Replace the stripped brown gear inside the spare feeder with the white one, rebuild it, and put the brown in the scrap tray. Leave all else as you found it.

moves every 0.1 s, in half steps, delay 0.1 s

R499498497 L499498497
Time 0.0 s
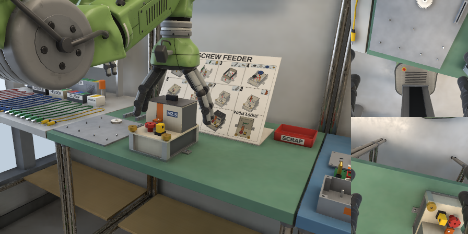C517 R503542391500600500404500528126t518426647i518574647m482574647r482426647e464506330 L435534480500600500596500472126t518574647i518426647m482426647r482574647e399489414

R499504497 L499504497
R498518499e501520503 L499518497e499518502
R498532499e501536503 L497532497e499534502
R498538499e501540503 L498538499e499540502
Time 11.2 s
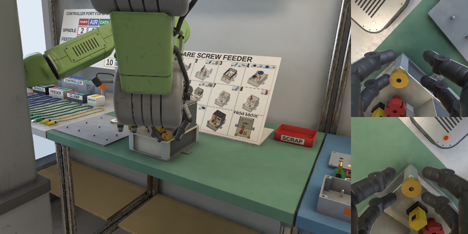C517 R502566424499600499403499477031t518477646i518523646m482525647r482477646e495523350 L473566442500600499478501598031t518523647i518476647m482473648r482523647e410526406

R496500437 L494498442
R456498452 L449496455
R445498499m500493498 L441498499
R463500548m500498499 L457502541r500490498
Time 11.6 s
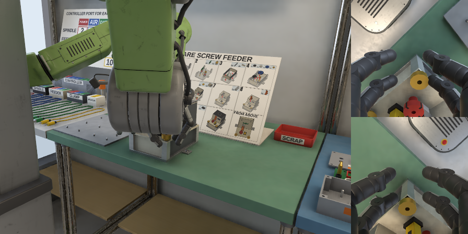C517 R498566415500600500403500477031t518477646i518523646m482524647r482477646e495523341 L469566435500600500478500598031t518523647i518476647m482477646r482532648e404526403

R502500563 L506500558m500499500
R542500548m500501500r500511498 L550502542r500498499
R556500500 L558500500m500501500
R540500451r500502500e490488452 L540498457m500510499r500501500
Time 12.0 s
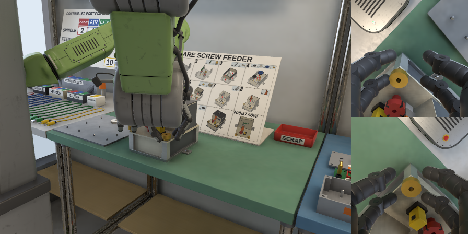C517 R501566424500600500403500478031t518477646i518523646m482523646r482476647e495524350 L472566443500600499478501598031t518523647i518476647m482469648r482523646e408526404

R496500437 L495498440
R456498452m500489498 L449496453m500502500
R445498499m500492499 L441498497
R461500547m500498500 L459502542r500490499
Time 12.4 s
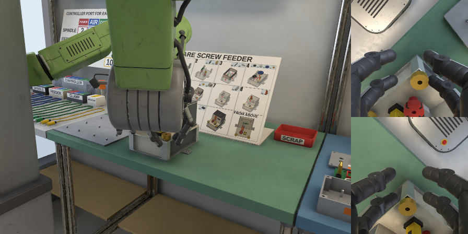C517 R498566415500600500403500477031t518477646i518523646m482524646r482477647e495522341 L469565434500600500478500598031t518523647i518476647m482477647r482532648e404526403

R502500563 L505502560r500493499
R543500550r500512498 L550502544r500498500
R550500525r500508498 L553500524
Rr500502499 Lm500510498
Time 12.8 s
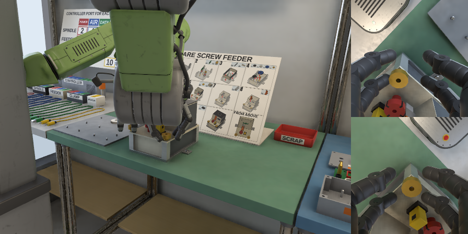C517 R502566425499600499403499478031t518477646i518523646m482523646r482477647e495523351 L473566444500600499478501598031t518523647i518476647m482470648r482523647e410526406

R505498498 L507498498m500509498
Ri500498500 Li500501500
Lm500504499
hold
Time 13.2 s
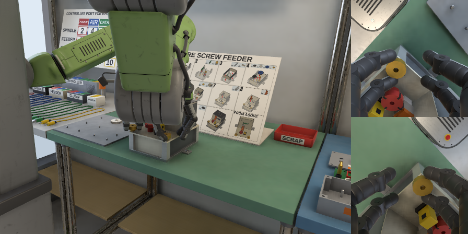C517 R503566425500600500403500477032t518477646i518524647m482523646r482477646e495523351 L474566444500600499478500598031t518523647i518476647m482478646r482523647e411526406

R502500488m500501500 L502498490
R509498459 L508498460
R505500436 L502498439m500500499
R474502439m500492499 L467498447m500498501
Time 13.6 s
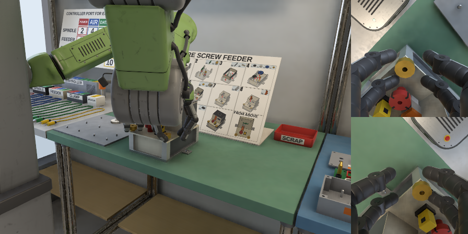C517 R503566421499600500403499478031t518477646i518524647m482533648r482477646e495523349 L475566440500600499478500598031t518523647i518477647m482480646r482523647e410526406

R449500472m500489498 L441500476m500497501
R452500525m500496500 L447502521
R479498561m500499500 L480502554r500490498
R521498557 L529502554r500496499
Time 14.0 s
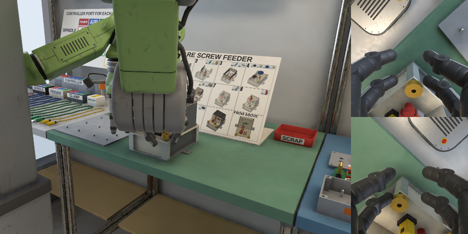C517 R496566419501600500402501478031t518477646i518523647m482523646r482467648e496523343 L466565438500600500478500598031t518523647i518477647m482477647r482525647e402526401

R552500526m500501500r500511499 L557502524r500499500
R548500473r500503500 L553498479
R521500439 L519498445m500509498
R476500440m500493499r500499500 L469496446m500503500
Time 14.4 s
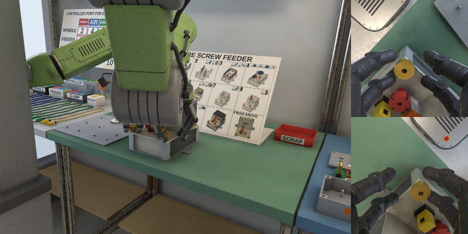C517 R503566421499600499403499477031t518477646i518523647m482533648r482477647e495523348 L474566440500600499478501598030t518523647i518477647m482475647r482523647e410526406

R446498473m500489498 L440496473m500501500
R450500526m500496499 L445502520m500499500r500494498
R479500561m500499500 L480502554r500490498
R523498558r500508499 L531502554r500497499
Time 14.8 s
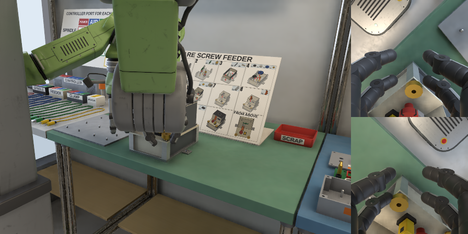C517 R496566420500600500402500478031t518477646i518523647m482523646r482467648e496523347 L466565439500600500478500598030t518523647i518477647m482477647r482524647e404526402

R552500526r500512498 L559502524
R548500473r500504499 L553498479m500507499
R521500439r500501500 L519498445m500509499
R476500440r500499500 L470496444m500503500
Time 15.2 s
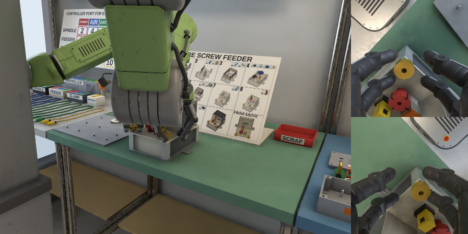C517 R503566419499600499403499477031t518477646i518523647m482532648r482478646e494523345 L474566438500600499478501598030t518523647i518477647m482476647r482523646e409526405

R447498471m500489497 L440496473
R450500524m500496499 L445502520
R480500559m500499500 L480502554r500490498
R522498560 L529502554r500497500
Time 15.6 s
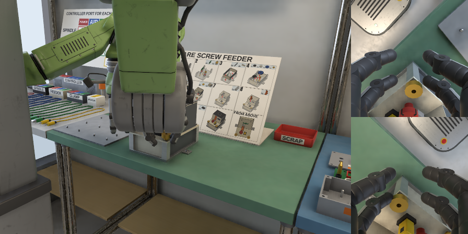C517 R496566420500600500402500478031t518477646i518523647m482523646r482467648e496523347 L466565439500600500478500598030t518523647i518477647m482477647r482524646e404526402

R552500526m500501500r500511498 L557502524
R548500473r500504500 L553498479
R521500439r500501500 L520498446m500509498
R476500440m500493499 L469496446m500503499
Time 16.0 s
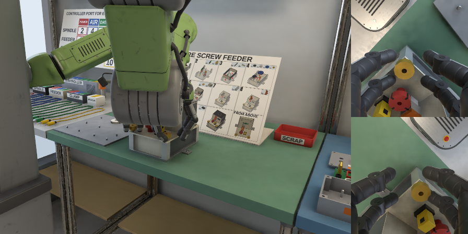C517 R503566419499600499403499477031t518477646i518523647m482532648r482477647e494523345 L474566438500600499478501598030t518523647i518477647m482476647r482523647e409526405

R447498471m500489498 L440496473m500501500
R450500526m500496499 L445502520m500499500
R479500561m500499500 L480502552r500490498
R522498560 L529502554r500497499
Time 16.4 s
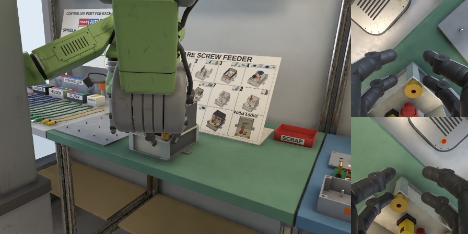C517 R496566418501600500402501478031t518477646i518523647m482523646r482467648e496523343 L466565438500600500478500598030t518523647i518477647m482477647r482525647e402526401

R552500526r500511498 L557502524
R550500474r500504499 L553498479m500506499r500501500
R519500439r500501500 L520498446m500510499
R476502440 L469496446m500503500
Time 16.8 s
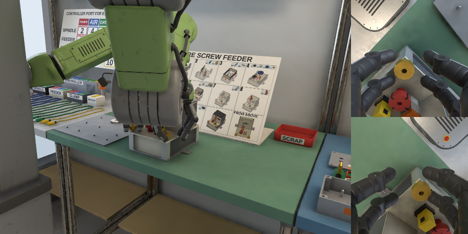C517 R503566421499600500403499477031t518477646i518523647m482533648r482477646e495523349 L475566440500600499478501598030t518523647i518477647m482475647r482523646e410526406

R447498471m500489498 L440496473
R450498526m500496499 L445500520r500494499
R480500559m500499500 L480502554r500490498
R522500560e499496553 L529502554r500497500
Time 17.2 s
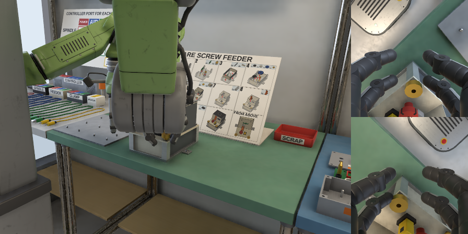C517 R496565418501600500402501478031t518477646i518523647m482523646r482467648e496523343 L466565438500600500478500598030t518523647i518477647m482477647r482525647e402526401

R552502526r500511498 L559502524r500499500
R550500474r500504499 L553498479
R521500439r500501500 L519500443m500509498
R475500441 L470496444m500503499
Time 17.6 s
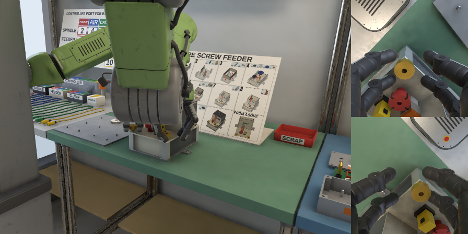C517 R503566421499600499403499477031t518477646i518523647m482533648r482477646e495522348 L474566440499600499478501598030t518523647i518477647m482475647r482523647e410526406

R446498473m500489498 L439496475m500501500
R450498526m500496499 L445502520m500499500
R476500559m500499500 L481502555r500491498
R504500553m500501500 L531502554r500497499
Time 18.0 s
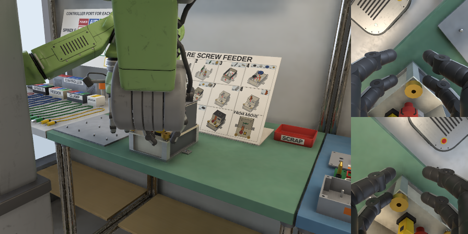C517 R496565419501600500402501478031t518477646i518523647m482522646r482466648e496522343 L466565438500600500478500598030t518523647i518477647m482477647r482525647e402526401

R524502522r500512498 L558502528r500499500
R526500488r500505499 L546500496m500507499
R516498470r500501500 L515500471m500510499r500501500
R504498474 L485496471m500503500
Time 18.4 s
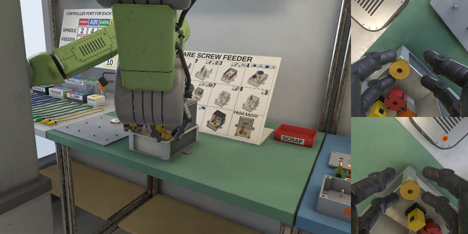C517 R500566422499600499403499477031t518477646i518523647m482523646r482478646e495523349 L474566442499600499478501598030t518523647i518477647m482475647r482523647e410526406

L469496480
Rr500499500 L477498493m500499500
L491500501
hold
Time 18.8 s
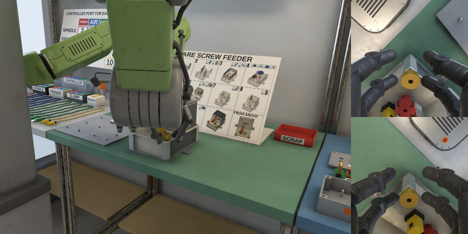C517 R499565419500600500403500477031t518477646i518523647m482523646r482477647e495522346 L470565438500600500478500598030t518523647i518477647m482477647r482524646e406526404

hold
L501500498
hold
R498498495 L498498495
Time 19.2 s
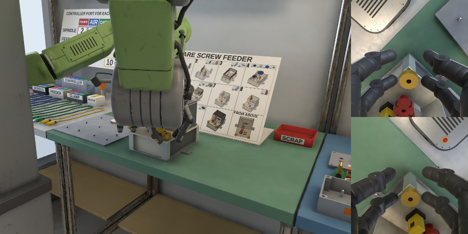C517 R500566420500600500403500477031t518477646i518523647m482523646r482477647e495522346 L470565439500600499478500598030t518523647i518477647m482476647r482524646e406526404

hold
hold
hold
R500500500t500503500i500496500m500496500r500504500 L500502500t500495500i500504500m500504500r500497500
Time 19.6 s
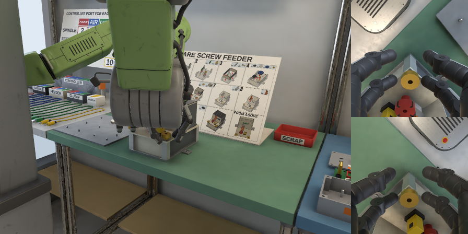C517 R500566419500600500403500477031t518477646i518523647m482523646r482477647e495522345 L470565438500600500478500598030t518523647i518477647m482476647r482524646e406526404

R500502500t500508500i500495500m500495500r500505500 Lt500494500i500505500m500505500r500491500
Rt500509500i500495500r500505500 Lt500494500i500505500m500505500r500495500
Rt500504500i500495500m500495500r500505500 L499500497t500495500i500505500m500505500r500495500
Rt500503501i500495500m500501500r500501500 Li500505500m500501500r500501500
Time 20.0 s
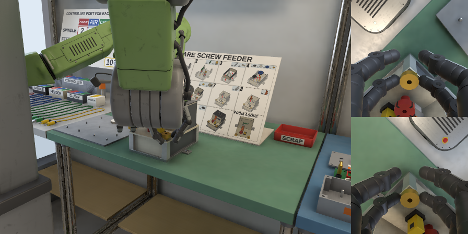C517 R500566420500600500403500477017t518485646i518518647m482520647r482480647e495523346 L470565438500600500478500598019t518516647i518482647m482481647r482520647e406526404

R499496497t500501500i500497499m500496499r500504499 L499496497t500497498i500504498m500505498r500494498
R501480498t500504498i500493497m500491497r500510496 L499480502500504500500t500495497i500508496m500510496r500489496
R507464498t500506497i500491496m500487496r500513495 L497464507500514500500t500493497i500509496m500512495r500486495
R532468489m500488496 L489470524500546500500t500495498
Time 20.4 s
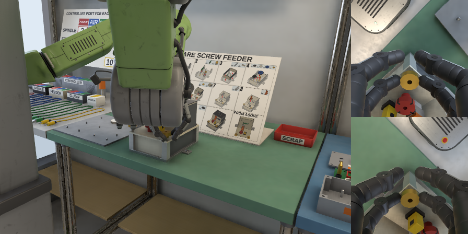C517 R500563420500600500403500477010t518487645i518513645m482519647r482481647e495522346 L470563439500600500480500598008t518512645i518488644m482482646r482519646e406525404

R558486477 L481488538500578500500i500503499m500511496
R571506471 L477504543500594500500
R568522472 L478518541503592499500
R543550482 L485548529503562499500
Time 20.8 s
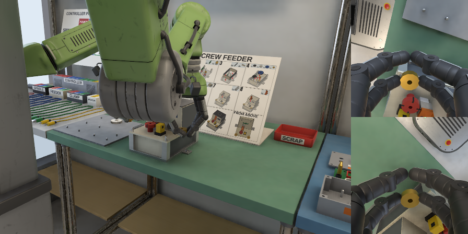C517 R512561415499600500403499477000t518491644i518507643m482519646r482482646e493519344 L466561447500600499535501594000t518508644i518493643m482482646r482519646e407521404

R515572493 L493572512502528501500
R503578499 L499578502
R500568500 L501570498
R498548499 L499552497
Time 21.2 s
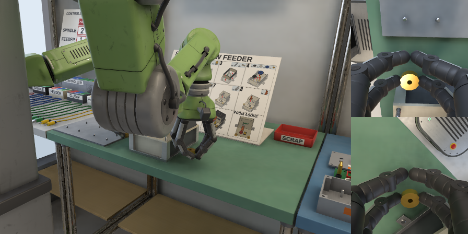C517 R516578414499600499403499477000t518491644i518507643m482519646r482482646e491525342 L465577449499600499553501585000t518508644i518492643m482482646r482519646e406525402

R498530499 L499532497
R499514497 L499514497
R499504497 L499504497501500498500
R498500499
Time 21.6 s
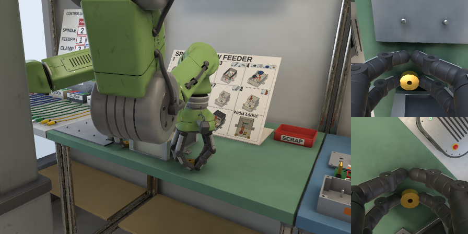C517 R516582414500600500403499477000t518491644i518507643m482518646r482482646e491526342 L465582449499600500553500585000t518508644i518492643m482482646r482519646e405526402

hold
hold
Ri500501500m500489496 L500498500r500488496
R499498497t500491502i500510503m500498499r500502499 Lt500507502i500493502m500503498r500495498
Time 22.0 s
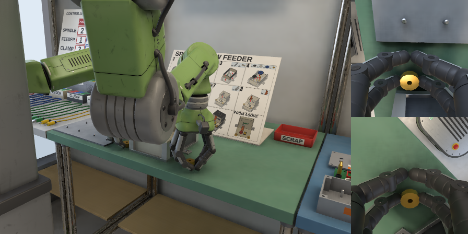C517 R516582414500600500403500477000t518491644i518507643m482518646r482482646e491526341 L465582449500600500553500585000t518508644i518492643m482482646r482519646e405526402

Rt500474504i500527505m500516501r500484501 Lt500520503i500480504m500490500r500509500
R500494500t500464503i500538504m500528501r500472501 L498494499t500528503i500471504m500481501r500518501
R500470500t500470501i500532501m500528500r500472500 L498476499t500523501i500475502m500480500r500520500
R500442500t500483499i500520499 L498454499t500513500m500486500r500514500
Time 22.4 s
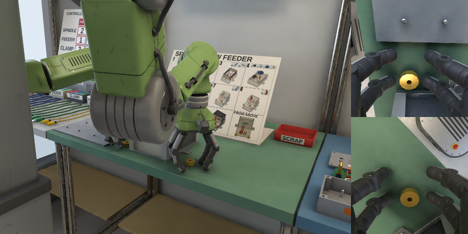C517 R516579414500600500403500477065t518458648i518539648m482540648r482460648e491525342 L465580449500600500553500585049t518533647i518468647m482467647r482532647e405526402

R498422499m500508499r500492499 L497434501500496500500m500494500r500506500
R496414500500502500500 L494426504500486500500i500498500m500499500
R478416513500516500500 L483434517501456498500
R458428531500534500500e517466528 L472452528503428497500e504496501
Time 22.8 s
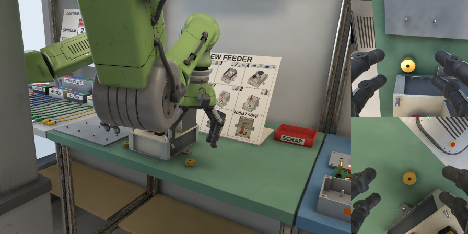C517 R514562415500600501402500482080t518452647i518548646m482548647r482452647e492521344 L463566451501600501540499592060t518538646i518462647m482462646r482538647e406523402

R437456549497550501500e518472537 L465472536503412497500e503502497
R422482558497562501500e517484547 L464486540501408496500
R417498563500566500500e511496551 L464492540501408496500
R419498561502566501500e504492553 L464494538502408494500
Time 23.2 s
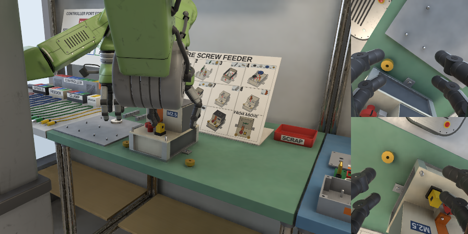C517 R502556424501600499402501518080t518452647i518548646m482548647r482452647e495517350 L457562458503600503484497599060t518538646i518462647m482462646r482538647e407523402

R432496551501556503500e499490549 L465492536502410494500
R448496536501542503500e497496537 L466492532500416494500e506506502
R470498518501524503500e497498520 L473494526500432494500
Re499502504 L480496518501452496500e502502501
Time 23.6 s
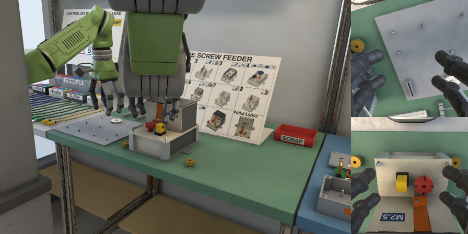C517 R488556435501600499415501553080t518452647i518548646m482548647r482452647e495515362 L449560466505600506425500566060t518538646i518462647m482462646r482538647e408526402

L491496507501476498500e503500503
L498498499500492500500
hold
hold
